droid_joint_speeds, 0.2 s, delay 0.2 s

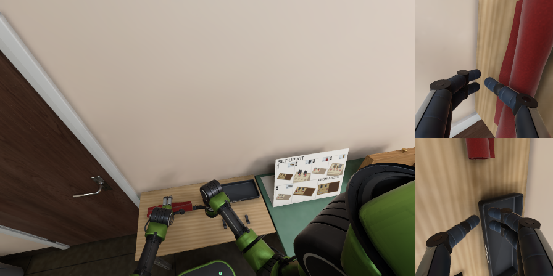R joints -18 -9 100 7 -106 27, 412 -127 927, 40 -6 -92, 91 -13 40, 14, tips 0 -16 145, 12 15 146, -12 15 146. L joints -24 -9 90 -4 -68 17, 500 76 908, 80 -12 -59, -59 9 -80, 6, tips 0 10 144, 12 -13 147, -12 -13 146. Torso joints 825. Base. Camera 106 -23 1828, 63 -19 -75, -29 -96 0

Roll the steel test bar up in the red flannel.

[0.00, 0.00, 0.00, 0.00, 0.00, 0.00, 0.89, 0.000, 0.000, 0.000, 0.000, 0.000, 0.000, 0.000, 0.000, 0.000, 0.01, 0.02, 0.09, 0.01, -0.11, -0.02, 0.88, 0.000, 0.006, 0.002, 0.000, 0.000, 0.000, 0.000, 0.000, 0.000, 0.000, 0.000, 0.000, 0.00]
